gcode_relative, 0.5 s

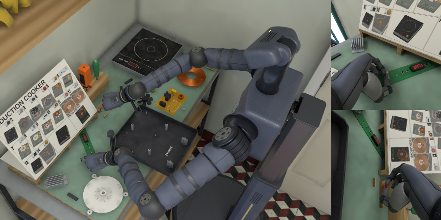R 662 86 892, 37 -30 -88, 62 78 0, 1, tips 18 34 106, 18 57 108, 7 44 67, -10 41 60, -21 40 54. L 604 317 836, 46 -38 -80, -62 -78 1, 4, tips 18 -33 107, 19 -57 108, 6 -45 62, -10 -43 56, -22 -42 51. Base. Camera 26 934 2253, 24 -57 -79, -87 -48 8

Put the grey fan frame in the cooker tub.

T1 G91 G1 X-5.5 Y-114.1 Z-0.2 A0.1 B0.2 C-6.2 S0.0
T1 M100 (thumb) 0.9 3.3 -1.4
T1 M100 (index) 1.2 -2.7 -1.0
T1 M100 (middle) 0.1 1.0 -2.2
T1 M100 (ring) -0.1 1.0 -2.2
T1 M100 (little) -0.7 1.5 -2.1
T2 G91 G1 X0.0 Y0.0 Z0.0 A0.0 B0.0 C0.0 S0.0
